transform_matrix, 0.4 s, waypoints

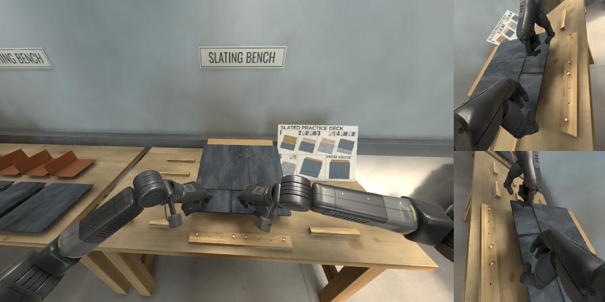R 468 -59 897, 15 -3 -99, 63 77 8, 14, tips 17 26 106, 17 65 108, 6 43 74, -10 40 65, -21 39 59. L 467 127 897, 16 2 -99, -63 77 -8, 14, tips 17 -26 106, 17 -65 108, 6 -43 74, -10 -40 66, -21 -39 59. Base. Head 3 28. Camera 121 5 1366, 84 5 -53, 5 -100 0
right matrix: -0.761 0.630 0.153 0.468 0.634 0.773 -0.025 -0.059 -0.134 0.078 -0.988 0.897; gripper: 0.014; thumb: 0.017 0.026 0.106; index: 0.017 0.065 0.108; middle: 0.006 0.043 0.074; ring: -0.010 0.040 0.065; little: -0.021 0.039 0.059
left matrix: -0.762 -0.629 0.156 0.467 -0.633 0.774 0.024 0.127 -0.136 -0.081 -0.987 0.897; gripper: 0.014; thumb: 0.017 -0.026 0.106; index: 0.017 -0.065 0.108; middle: 0.006 -0.043 0.074; ring: -0.010 -0.040 0.066; little: -0.021 -0.039 0.059
base: 0.000 0.000 0.000
head: 0.053 0.490

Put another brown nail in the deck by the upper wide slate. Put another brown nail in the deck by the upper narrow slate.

right matrix: -0.620 0.768 0.162 0.442 0.775 0.631 -0.030 -0.049 -0.126 0.107 -0.986 0.873; gripper: 0.012; thumb: 0.017 0.028 0.106; index: 0.017 0.064 0.108; middle: 0.005 0.044 0.074; ring: -0.010 0.040 0.066; little: -0.021 0.040 0.059
left matrix: -0.619 -0.769 0.161 0.442 -0.776 0.630 0.029 0.137 -0.124 -0.107 -0.987 0.873; gripper: 0.013; thumb: 0.018 -0.027 0.106; middle: 0.006 -0.044 0.075; ring: -0.010 -0.040 0.067; little: -0.021 -0.039 0.060
head: 0.054 0.493
